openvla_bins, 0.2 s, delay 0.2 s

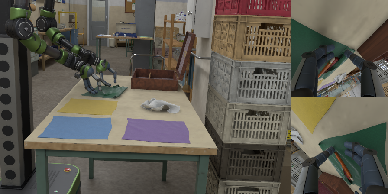R -269 -39 1747, 49 87 5, -72 37 59, 24, tips 0 -21 146, 12 20 146, -12 20 147. L -211 -90 1970, 49 87 3, 83 -48 28, 24, tips 0 21 146, 12 -20 146, -12 -20 147. Base. Camera 1286, 5 -97 -25

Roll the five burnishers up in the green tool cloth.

122 119 129 130 122 139 53 128 128 128 128 128 128 128 128 128 123 121 126 134 134 140 53 128 128 128 128 128 128 128 127 128 128 128 128
